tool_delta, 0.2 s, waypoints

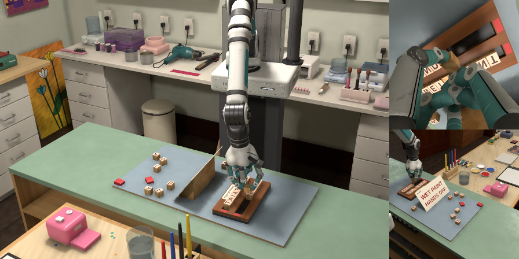R 134 838 1212, 11 99 -5, -90 12 42, 18, tips 0 -26 148, -14 4 118, 7 10 148, -7 10 148, 20 7 91. Base. Camera 927, -2 46 89, 100 4 0

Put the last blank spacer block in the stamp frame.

R501501518500501505485t500506498i497501496m497496498r503495497l500500502 B500500500
